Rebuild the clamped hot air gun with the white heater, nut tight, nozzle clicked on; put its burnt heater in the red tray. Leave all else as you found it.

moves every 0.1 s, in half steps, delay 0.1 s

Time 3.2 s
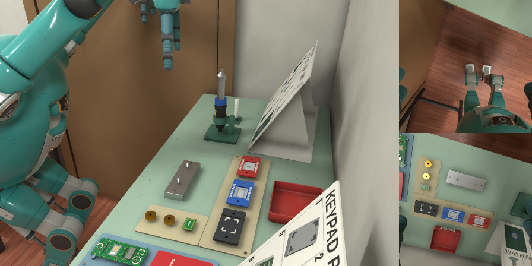C529 R484549426500600500499500600126t500425646i512574647m488574647e429525464 L457547535500600500501500400126t500575645i512426647m488426647e420524589

hold
B502498499
B508493497
B515485493
B522478490
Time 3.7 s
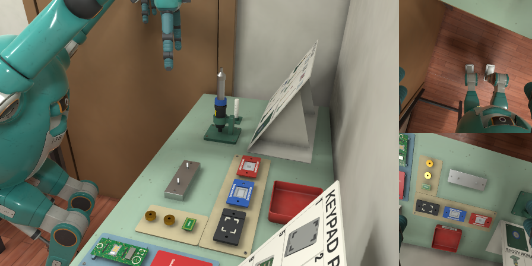C529 R485548424501600500499500600126t500425646i512574647m488574647e430525462 L458547533500600499501499400126t500575645i512426647m488426647e421524588

B527472487
B532468486
B534466485
B534466485
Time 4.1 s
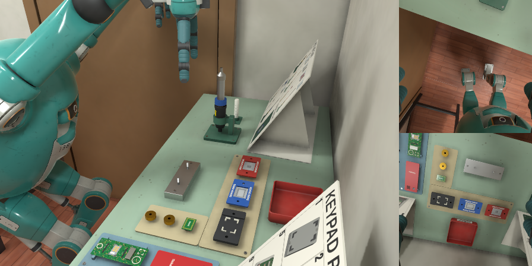C529 R495549406500600500503500600126t500425646i512574647m488574647e440525448 L473547516500600499497499400126t500575645i512426647m488426647e436524574

B532468485
B528472487
B524476489
B518482492
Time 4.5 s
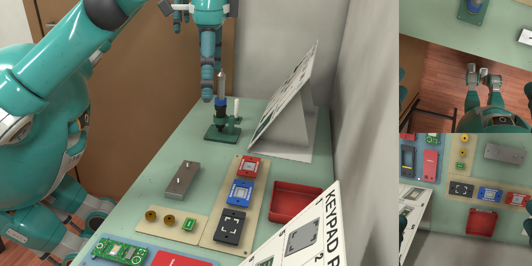C529 R505549386500600500508500600126t500425646i512574647m488574647e452525430 L487547497500600500493500400126t500575645i512426647m488426647e453524556

B511489495
hold
hold
hold
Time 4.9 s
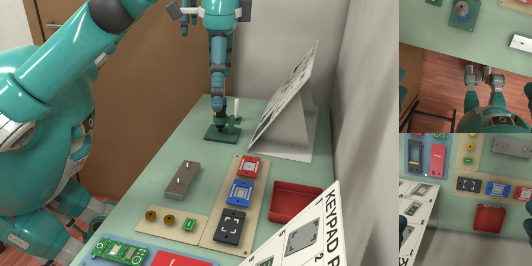C529 R507549380500600500509500600126t500425646i512574647m488574647e457525423 L491547491499600500491500400126t500575645i512426647m488426647e460524549

hold
hold
hold
hold
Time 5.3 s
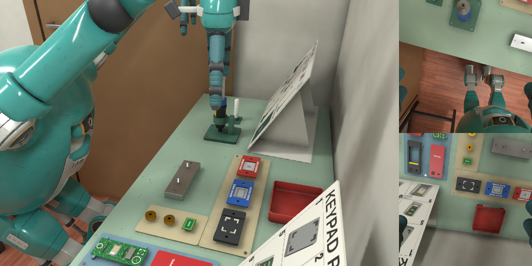C529 R507549381500600500509500600126t500425646i512574647m488574647e456525423 L491547491500600500492500400126t500575645i512426647m488426647e460524549

R494500484 L514502500500504500500t500498500i500502500m500502500
R488500464 L532504498500510500500t500490500i500510500m500510500
R482500442 L552514498500518500500t500488500i500512500m500512500
R476500426 L566526498500524500500t500489500i500511500m500511500
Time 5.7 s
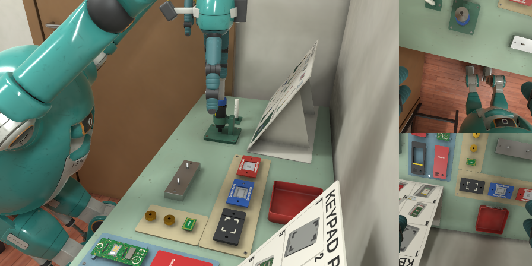C529 R505549376500600500509500600126t500425646i512574647m488574647e457525422 L496548491500600499486499401119t500569646i512432647m488432647e461525548

R472500414 L574546498500530500500t500492500i500511500m500511500
R472500412 L570562496502532498500t500494500i500511500m500511500e528526486
R470500412 L558566498502530498500t500495500i500511500m500511500
R470500414e496486444 L544562498500526498500t500494500i500511500m500511500
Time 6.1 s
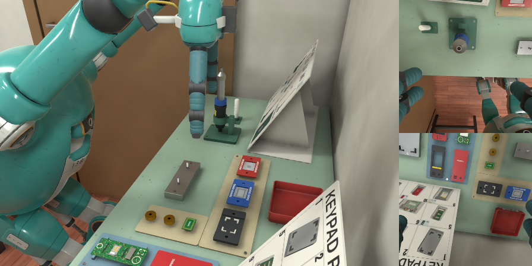C529 R499549358500600501509499600126t500425646i512574647m488574647e458523412 L511558491500600500465500406095t500558646i512446647m488446647e467530544

R470500414 L530550500500518500500t500493500i500511500m500511500
R470500414 L518532500500512500500t500492500i500511500m500511500
R470500416 L508516500t500492500i500511500m500511500
R474500420 Lt500491500i500505500m500505500
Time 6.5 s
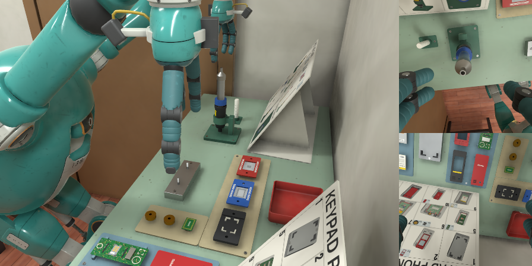C529 R492549339500600501509499600126t500425646i512574647m488574647e457521399 L516568491499600500454500411074t500550646i512459647m488459647e471535544

R480500438 L500500500t500491500i500505500m500505500
R486500458 Lt500491500
R494498480 Lt500501500
Lt500494499i500507499m500507499
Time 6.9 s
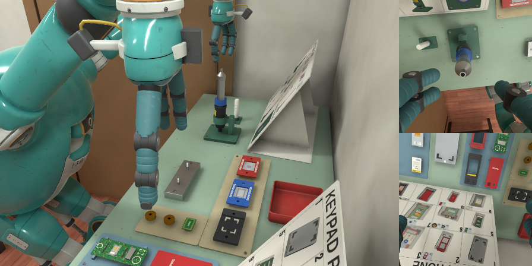C529 R488549327500600501509499600126t500425646i512574647m488574647e455521387 L516568491500600500454500411058t500540646i512465647m488465647e471535544

Lt500497500i500500499m500500499
Lt500492499i500504499m500504499
L500502500t500497500i500504500m500504500
L498516502t500495500
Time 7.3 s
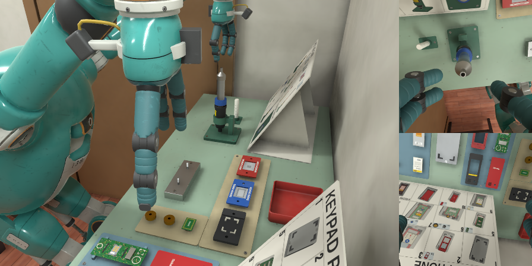C529 R488549327500600500509500600126t500425646i512574647m488574647e455521387 L516568491500600500454500411050t500536645i512468646m488468646e471535544

L498534504500502500500t500495500i500504501m500504501
L498556504t500495500i500504500m500504500
L500568502t500495500i500505500m500505500
L500560502t500495500i500505500m500505500
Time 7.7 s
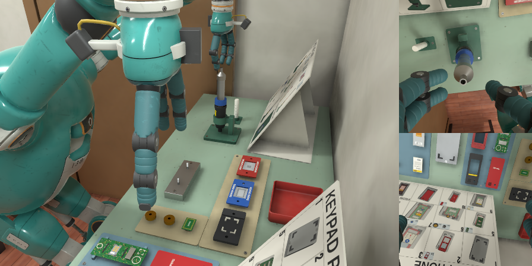C529 R488549327500600500509500600126t500425646i512574647m488574647e455521387 L516577491500600500453500412040t500530646i512473647m488473647e472538547

L500540500t500495500i500505500m500505500
L500520500t500495500i500505500m500505500
Lt500495500i500505500m500505500
Lt500495500i500505500m500505500
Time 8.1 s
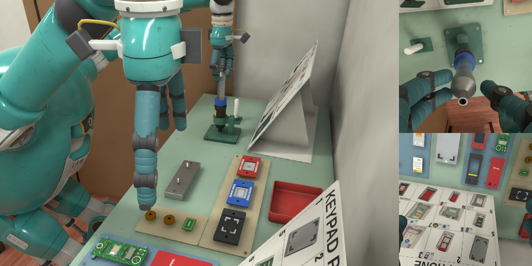C529 R488549327500600500509500600126t500425646i512574647m488574647e455521387 L516584491500600500453500412028t500524645i512479646m488479646e473542549

Lt500495500i500505500m500505500
Lt500495500i500505500m500501500
Lt500496499i500503499m500504499
Lt500485494i500511496m500512496
Lt500476488i500519492m500520492
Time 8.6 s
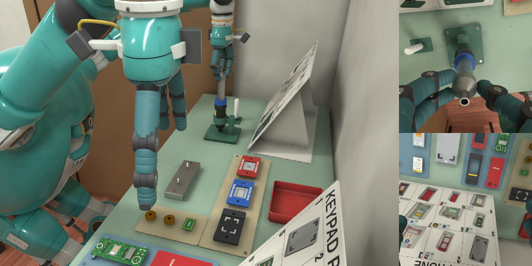C529 R488549327500600500509500600126t500425646i512574647m488574647e455521387 L516584491500600500453500412021t500520646i512482647m488481647e473542550

Lt500473486i500521490m500522490
Lt500473486i500522490m500523490
Lt500474487
Li500521491
hold
L500496500
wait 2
L498492500
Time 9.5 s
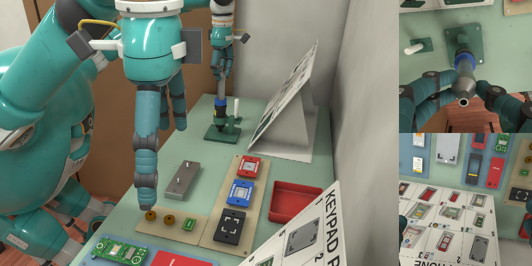C529 R489549327500600500509500600126t500425646i512574647m488574647e455521387 L516585491500600500453500412017t500518645i512484646m488483646e473542550

L498486500
L500484500
L500482500e494488498
L498482500
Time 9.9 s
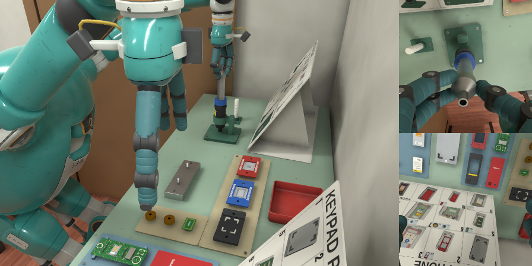C529 R489549327500600500509500600126t500425646i512574647m488574647e455521387 L516583491500600500453500412017t500518645i512484646m488483646e472541549

L498488498500500500500
L500486496500502500500
L498480490500508500500
L494482466500518500500
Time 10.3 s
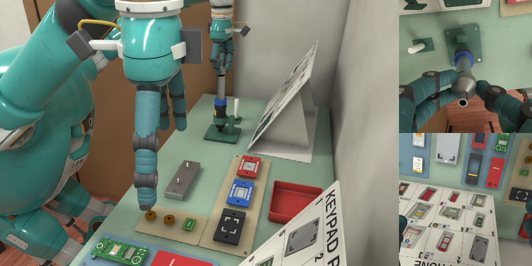C529 R489549327500600500509500600126t500425646i512574647m488574647e455521387 L516579491500600500452500412017t500518645i512484646m488483646e472539548

L490490440500526500500
L488506426500532500500
L488520424500534500500
L488534428500536500500e518506454
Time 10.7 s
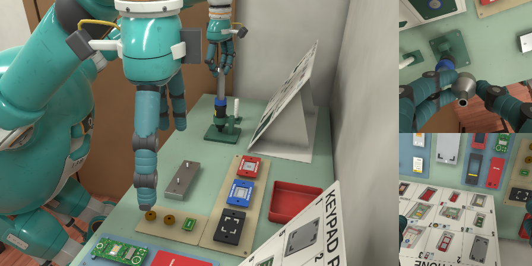C529 R488549327500600500509500600126t500425646i512574647m488574647e455521387 L514578478500600500435500424017t500518645i512484646m488483646e475538541

L490544434500536500500
L490556444500536500500
L492566452500534500500
L494574462500534500500
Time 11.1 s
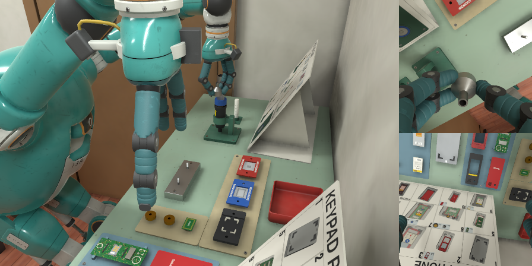C529 R488549327500600500509500600126t500425646i512574647m488574647e455521387 L511589465500600500417500444017t500518645i512484646m488484646e479541531

L496576470498536500500
L498578476498536500500e514532492
L498580480500536500500
L498580486500534500500
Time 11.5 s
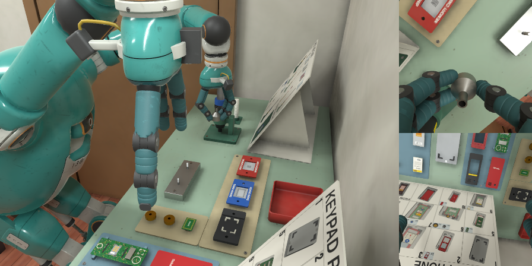C529 R489549327500600500509500600126t500425646i512574647m488574647e455521387 L510605458500600500405500468017t500518645i512484646m488484646e483549528

L498584490500534500500
L500582494500536500500
L500580496500534500500
L500568496498528500500
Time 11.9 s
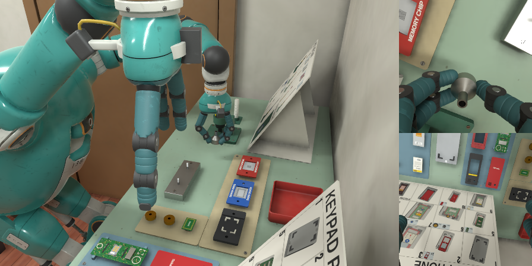C529 R489549327500600500509500600126t500425646i512574647m488574647e455521387 L510623456500600500400500494017t500518645i512484646m488484646e486558526

L498554498500522500500e504524502
L500536500500512498500e504514498
L500522500e502506500
hold
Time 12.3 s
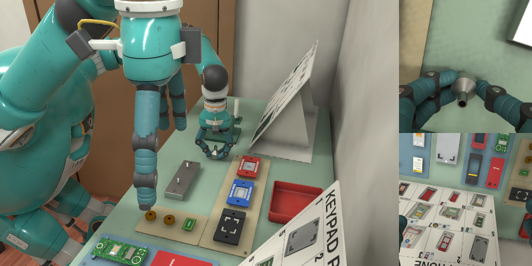C529 R488549327500600500509500600126t500425646i512574647m488574647e455521387 L510633456500600500400500507017t500518645i512484646m488484646e487564526

hold
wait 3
L500502502
hold
hold
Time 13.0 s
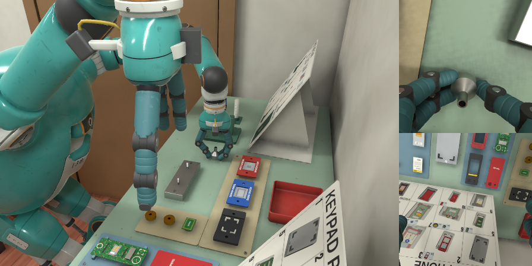C529 R489549327500600500509500600126t500425646i512574647m488574647e455521387 L510634456501600500400501507017t500518645i512484646m488484646e487565526

hold
L500500500500502500500t500486495i500511496m500511496
Lt500499500i500501500m500501500
L500500500500502500500t500501500i500499500m500499500
L500498500t500503500i500498500m500498500
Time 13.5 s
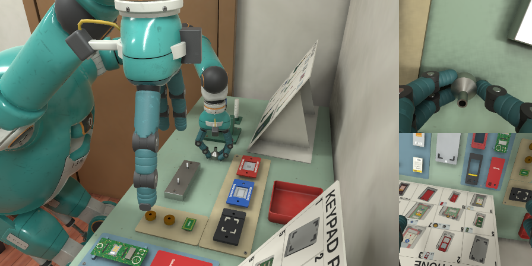C529 R489549327500600500509500600126t500425646i512574647m488574647e455521387 L510634456501600500400501508019t500519645i512482647m488482647e487565526

L500490500t500503500i500497500m500497500
L500476500t500508500i500491500m500491500
L500454500t500514500i500486500m500486500
L500438500500502500500t500511500
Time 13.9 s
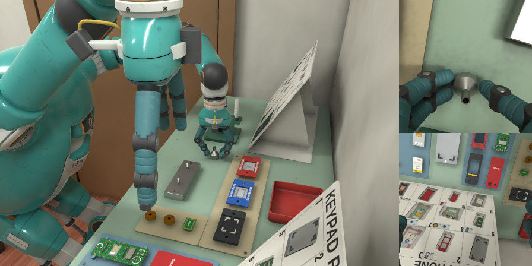C529 R489549327500600500509500600126t500425646i512574647m488574647e455521387 L510631456500600500400500508031t500525645i512477647m488477647e487564527

L500434500500514500500
L500440500500526502500
L500440502502534502500
L500440504502536500500e492472500
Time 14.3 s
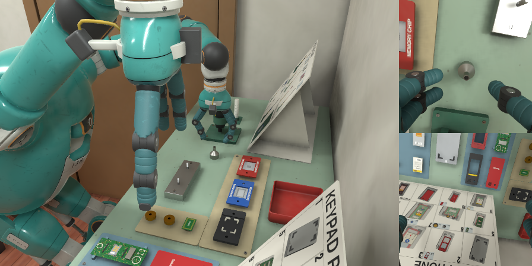C529 R488549327500600500509500600126t500425646i512574647m488574647e455521387 L510617456500600500402500521050t500534645i512467647m488467647e486558527

L500440506500536500500e490468502
L502440508500536500500
L502440512500536500500
L502442514500536500500
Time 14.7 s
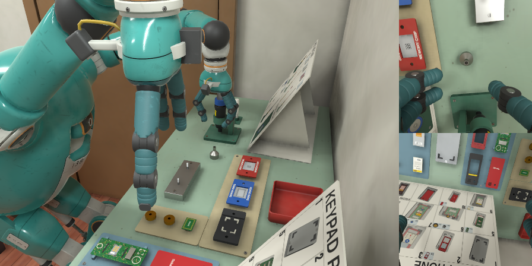C529 R488549327500600500509500600126t500425646i512574647m488574647e455521387 L510604458500600500411500547050t500534645i512467647m488467647e484552527

L502446518502536500500
L504444520502536500500
L504446526500534500500
L506448532500536500500
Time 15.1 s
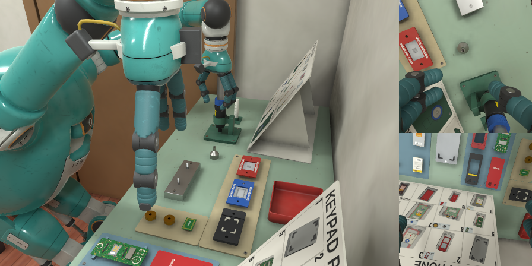C529 R488549327500600500509500600126t500425646i512574647m488574647e455521387 L511592462500600500427500568050t500534645i512467647m488467647e483548529

L506454536500536500500
L506458540502536500500e488484522
L508464546502536500500e484480528
L508472550500536500500e482478532
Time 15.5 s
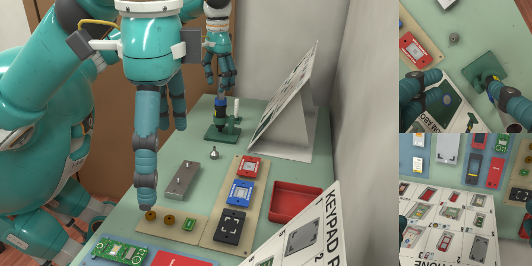C529 R488549327500600500509500600126t500425646i512574647m488574647e455521387 L512582470501600500448500586050t500534645i512467647m488467647e480545533

L510480554500536502500e482486536
L510486558500536502500
L510492560502536500500
L510500558502534500500
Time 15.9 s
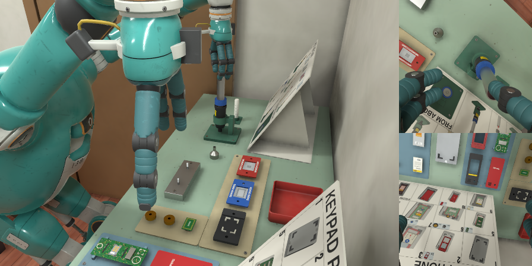C529 R489549327500600500509500600126t500425646i512574647m488574647e455521387 L514578482500600499473501596050t500534645i512467647m488467647e477543541

L508514548500532500500
L506532538500526500500
L504558520500516500500
L502580506e500530524
